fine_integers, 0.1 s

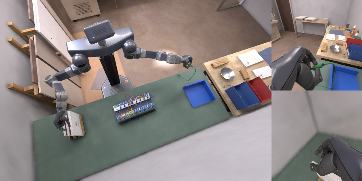R 556 -429 1176, 73 22 -64, 30 -95 1, 15, tips 15 26 125, 16 68 125, 6 43 74, -10 40 66, -21 39 60. L 420 645 1237, 47 45 -76, 55 -82 -14, 2, tips 19 -34 106, 19 -57 107, 7 -46 62, -10 -43 56, -22 -42 50. Base. Camera 784 20 2131, -32 13 -94, 34 94 1
55632,-42946,117578,-27123,-4204,-12631,1481,1524,2567,12480,1557,6757,12515,610,4338,7435,-989,4033,6579,-2140,3901,6013,41954,64487,123691,-25783,-7120,-8738,170,1851,-3447,10569,1855,-5663,10730,672,-4571,6189,-1043,-4296,5555,-2209,-4191,5044,0,0,0

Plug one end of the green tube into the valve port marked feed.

55629,-42945,117588,-27121,-4205,-12639,1500,1526,2580,12479,1546,6725,12513,605,4350,7457,-997,4029,6535,-2112,3904,5998,43356,61610,129013,-25920,-4489,-9508,0,1908,-3960,10264,1941,-5034,10408,674,-4576,6177,-1066,-4327,5542,-2167,-4189,5036,0,19,-2
